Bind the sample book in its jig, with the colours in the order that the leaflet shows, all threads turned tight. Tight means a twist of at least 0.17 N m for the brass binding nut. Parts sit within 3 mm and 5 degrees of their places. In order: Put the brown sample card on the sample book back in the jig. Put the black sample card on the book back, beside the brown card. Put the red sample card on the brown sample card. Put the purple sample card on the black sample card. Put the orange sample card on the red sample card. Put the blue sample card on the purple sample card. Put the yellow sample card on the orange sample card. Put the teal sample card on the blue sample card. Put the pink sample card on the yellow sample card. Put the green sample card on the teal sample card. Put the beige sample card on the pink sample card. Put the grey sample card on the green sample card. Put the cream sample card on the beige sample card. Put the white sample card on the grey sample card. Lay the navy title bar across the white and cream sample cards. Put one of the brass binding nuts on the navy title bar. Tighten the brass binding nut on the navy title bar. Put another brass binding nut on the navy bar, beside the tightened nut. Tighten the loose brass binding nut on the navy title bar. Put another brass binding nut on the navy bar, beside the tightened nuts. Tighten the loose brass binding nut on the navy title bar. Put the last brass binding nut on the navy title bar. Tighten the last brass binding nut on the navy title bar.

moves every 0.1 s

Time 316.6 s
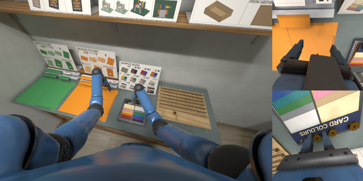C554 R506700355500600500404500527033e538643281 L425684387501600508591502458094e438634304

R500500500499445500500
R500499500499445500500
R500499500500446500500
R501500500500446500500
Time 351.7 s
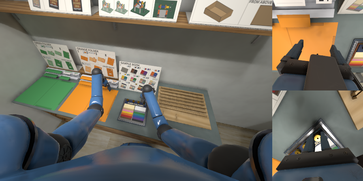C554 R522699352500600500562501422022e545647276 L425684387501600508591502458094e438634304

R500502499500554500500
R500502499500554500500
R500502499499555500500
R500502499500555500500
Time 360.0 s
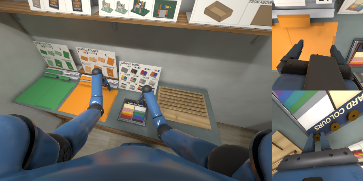C554 R522700352500600500428500570022e544647275 L425684387501600508591502458094e438634304

R500501500500555500500
R500501500500555500500
R500501500500555500500
R500501500500555500500
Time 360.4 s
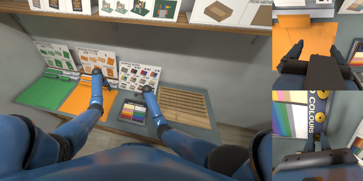C554 R522700352500600500505500600022e544647275 L425684387501600508591502458094e438634304

R500501500500555500500
R500501500500554500500
R500501500500554500500
R500501500500542500500
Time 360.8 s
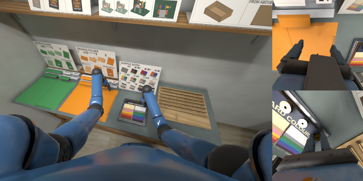C554 R522700352500600500578500563022e545647275 L425684387501600508591502458094e438634304

R500501500500520500500
hold
hold
R500501500500500500511
hold
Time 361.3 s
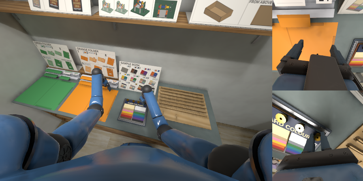C554 R522700352500600500588500547022e545647275 L425684387501600508591502458094e438634304

hold
hold
hold
hold
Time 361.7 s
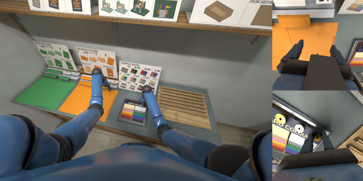C554 R522700352500600500588500548033e545647275 L425684387501600508591502458094e438634304

R500499499500496500500
R500499499500476500500
R500500500500455500500
R500500500500447500500
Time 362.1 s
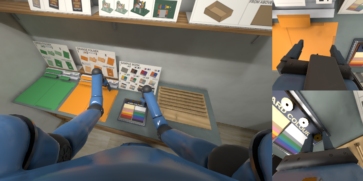C554 R522700352500600500557500582033e544647275 L425684387501600508591502458094e438634304

R500499500500446500500
R500499500500445500500
R500500500500445500500
R500500499500445500500
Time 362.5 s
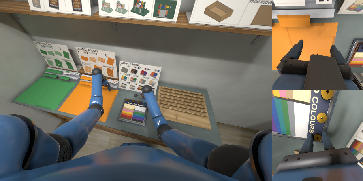C554 R522700352500600500487500599033e544647275 L425684387501600508591502458094e438634304

R500499499500446500500
R500499500500446500500
R500500500500445500500
R500500500500445500500
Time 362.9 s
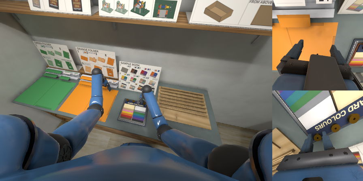C554 R521700352500600500412500547033e544647275 L425684387501600508591502458094e438634304

R501500500500445500500
R501499500500445500500
R500499500500446500500
R500500500500446500500
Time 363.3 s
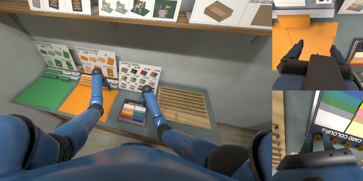C554 R522700352500600500406500465033e545647275 L425684387501600508591502458094e438634304

R500500499500445500500
R500499499500445500500
R500499500500445500500
R500500500500446500500
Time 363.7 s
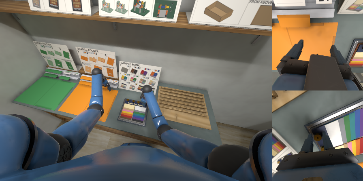C554 R522700352500600500455500411033e545647275 L425684387501600508591502458094e438634304

R500500500500446500500
R500500500501445500500
R500499500501445500500
R500499499500445499500
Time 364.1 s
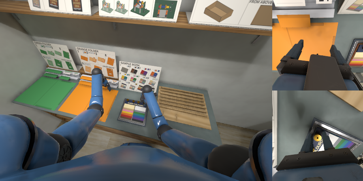C554 R522700352500600500546500411033e545647275 L425684387501600508591502458094e438634304

R500499500500445499500
R500500500500446500500
R500500500500450500479
R500500500500469500500
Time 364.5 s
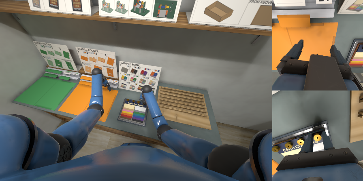C554 R522700352500600500595500468033e544647275 L425684387501600508591502458094e438634304

R500500500500489500500
hold
hold
hold
R500499499500504500500
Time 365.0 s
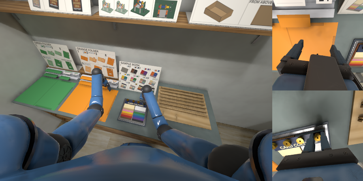C554 R522700352500600500596500472022e544647275 L425684387501600508591502458094e438634304

R500499499500524500500
R500500500500545500500
R500500500500553500500
R500500500500554500500
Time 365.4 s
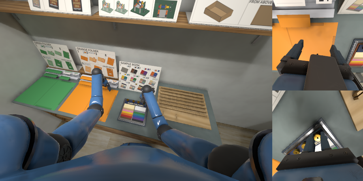C554 R522700352500600500566500425022e544647275 L425684387501600508591502458094e438634304

R500500500500554500500
R500500500500555500500
R500500500500555500500
R500500500500555500500
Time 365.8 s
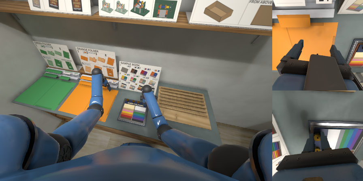C554 R522700352500600500487500401022e544647275 L425684387501600508591502458094e438634304

R500500500501555500500
R500500500501554500500
R500500500500554500500
R500500500500555500500
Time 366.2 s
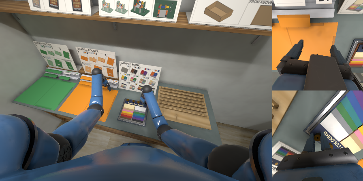C554 R522700352500600500418500443022e544647275 L425684387501600508591502458094e438634304

R500500500500555500500
R500500500500555500500
R500500500500555500500
R500500500500555500500
